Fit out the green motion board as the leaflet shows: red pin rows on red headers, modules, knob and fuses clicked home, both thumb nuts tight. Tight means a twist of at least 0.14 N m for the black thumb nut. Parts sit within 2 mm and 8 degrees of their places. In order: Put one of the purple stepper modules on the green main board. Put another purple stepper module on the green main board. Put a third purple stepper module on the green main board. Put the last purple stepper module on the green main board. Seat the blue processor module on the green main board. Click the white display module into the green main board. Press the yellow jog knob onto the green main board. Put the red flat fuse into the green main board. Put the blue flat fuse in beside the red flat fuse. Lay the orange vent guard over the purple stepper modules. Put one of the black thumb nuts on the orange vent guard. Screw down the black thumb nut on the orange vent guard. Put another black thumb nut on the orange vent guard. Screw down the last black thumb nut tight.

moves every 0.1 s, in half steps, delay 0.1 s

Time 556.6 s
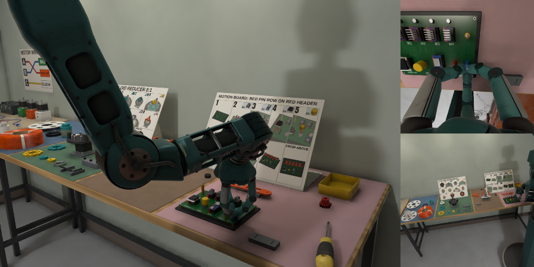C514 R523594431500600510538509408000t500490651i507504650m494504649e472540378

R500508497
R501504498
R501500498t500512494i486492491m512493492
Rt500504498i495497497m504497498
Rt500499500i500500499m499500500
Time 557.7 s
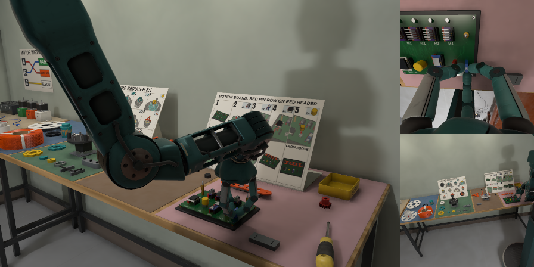C514 R523593431499600509537508408007t500486651i510506650m491505649e472540378

R500488500
R500474500t500496501i504502501m496502501
R499460502501500498500t500489501i510506502m489506502
R498452503504500495500t500484501i515509502m484509503
R497450510509500484500t500482501i518510502m481511503
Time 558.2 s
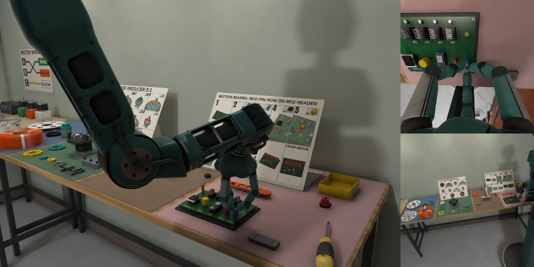C514 R523588431500600509538509408016t500481651i514508651m487507650e472540378

R495454516514500475500t500487501
R493462520515502474500
R493472520514502475500
R495482516512500481500
R497490510507500488500
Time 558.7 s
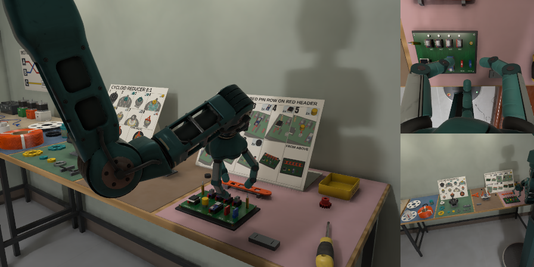C514 R522577435519596520539512409056t500463653i531518653m469518653e464543374

hold
R502498501501500498500
hold
R500500500
R498502499t500503500i497498500m503498500
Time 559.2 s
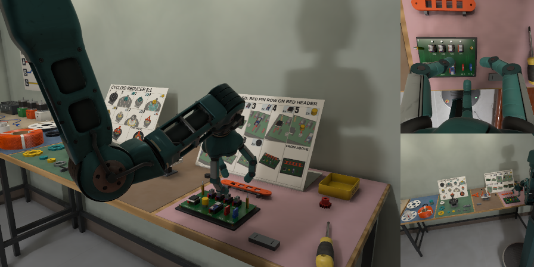C514 R523575437525594524539513409057t500463653i532518653m468518653e462543373

R500508497496500505500t500509500i492496500m508495500
R501516496493500510500t500513500i489494500m511494500
R504526491486500515500t500513500i489494500m511494500
R505536486480500520500t500502499i497498499m503498499
R505540486478500523500t500508497i489494496m511494496
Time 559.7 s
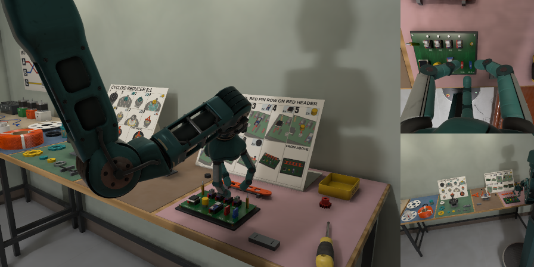C514 R523580435517597516539509408031t500477653i521512653m479512653e465543375

R504540488478500523500t500504500i496498500m504498500
R503530490483500520500t500506499i493496498m507496498
R502518491489500512500t500510496i488493494m513493494
R501508496495500506500t500499500i500500501m500500501
R498502499t500503499i496497498m505497498
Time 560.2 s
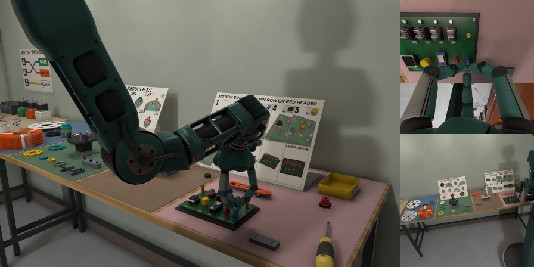C514 R523588432500600500538500407007t500486649i509505648m491505648e474539380

Rt500495503i507504504m492504504
hold
hold
hold
R500502500
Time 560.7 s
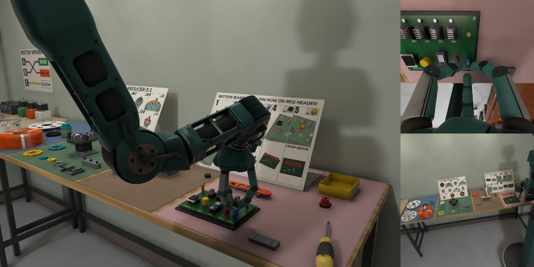C514 R523588432500600500538500407019t500482652i515509652m485509652e474539380

hold
R500502500
R502506501
R503512502498500499500
R503516502
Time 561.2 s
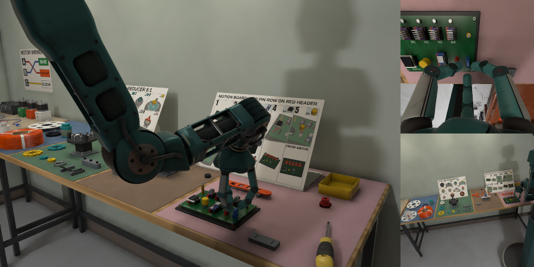C514 R523589432500600500538500407020t500481652i516509652m484509652e474539380

R503514502
R502508501
hold
Rt500498501
Rt500501501i498499500m502499500
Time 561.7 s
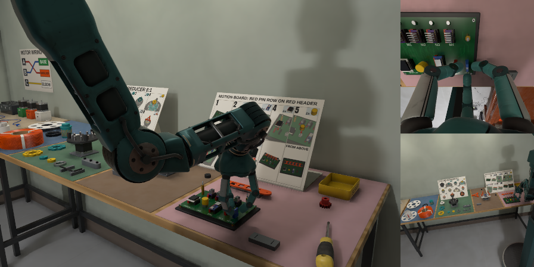C514 R524591432500600500538500407019t500482652i516509652m484509652e474539381

Rt500503501i496498500m504498500
Rt500504501
Rt500505500i496498500m504498500
Rt500505500i496498500m504498500
Rt500503499i497498499m503498499
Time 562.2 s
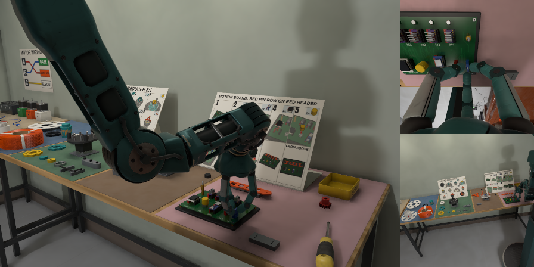C514 R523592432500600500538500407010t500488653i512507652m488507653e474539381

Rt500503499i496498498m505497498
Rt500504499i495497498
Rt500503499i496498498
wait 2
R500502500t500506497i493496496m507496496
Rt500510495i488493493m512493493
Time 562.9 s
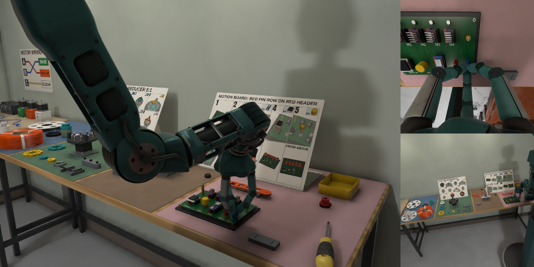C514 R524591432500600500538500407005t500490652i510506652m490506652e474539381

R500504500t500511494i486492492m514492491
Ri486492491m514492491
R502504501t500512493i485491491m515491491
R502506501t500513492i484490489m516491489
hold
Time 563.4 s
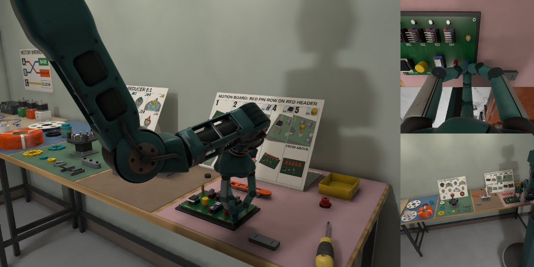C514 R524592432500600500538500407002t500491652i508505651m492505651e474539381

R500508500
hold
R500508500
R499510502500502500500
hold
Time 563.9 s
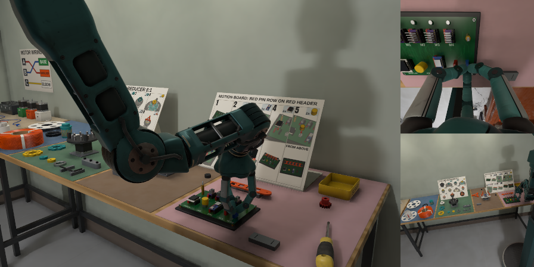C514 R524592432500600500538500407002t500491651i508505651m492505651e474539381

R500512500
hold
R500512500
R500514500
hold
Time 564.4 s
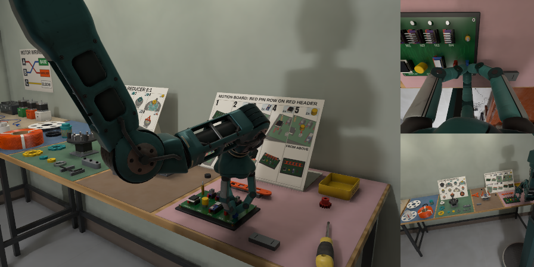C514 R524592432501600500537500407002t500491651i508505651m492505651e474539381

R500516500
hold
R500516503
hold
R502518501
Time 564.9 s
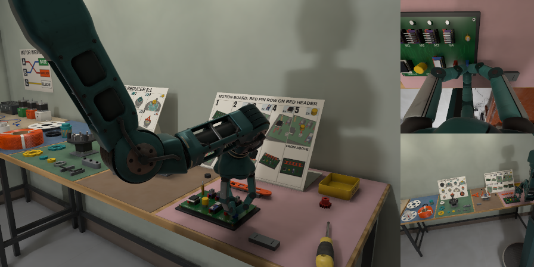C514 R523593432501600501537500407002t500491651i508505651m492505651e474539381

hold
R502520501
hold
R502520501
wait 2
R500516503
R500510503
